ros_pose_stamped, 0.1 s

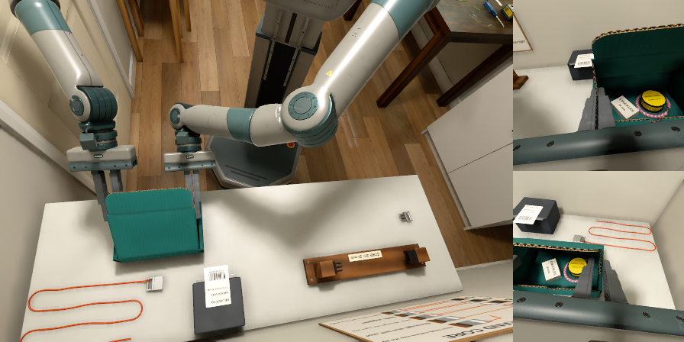R 698 -262 121, 70 31 -64, 37 -93 -4, 18. L 630 -84 87, 83 40 -40, 45 -89 4, 2. Base. Camera 780 21 782, -43 2 -90, -27 95 15
right_pose: {position: {x: 0.6983, y: -0.2619, z: 0.1206}, orientation: {x: -0.892, y: -0.164, z: -0.410, w: 0.098}}
right_gripper: {position: 0.0178}
left_pose: {position: {x: 0.6299, y: -0.0843, z: 0.0875}, orientation: {x: -0.811, y: -0.202, z: -0.538, w: 0.110}}
left_gripper: {position: 0.0018}
base: {forward: 0.0000, left: 0.0000, turn_left: 0.000}

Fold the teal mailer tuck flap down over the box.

right_pose: {position: {x: 0.6778, y: -0.2766, z: 0.1437}, orientation: {x: -0.896, y: -0.153, z: -0.407, w: 0.096}}
left_pose: {position: {x: 0.6300, y: -0.0843, z: 0.0873}, orientation: {x: -0.810, y: -0.202, z: -0.539, w: 0.111}}
left_gripper: {position: 0.0000}
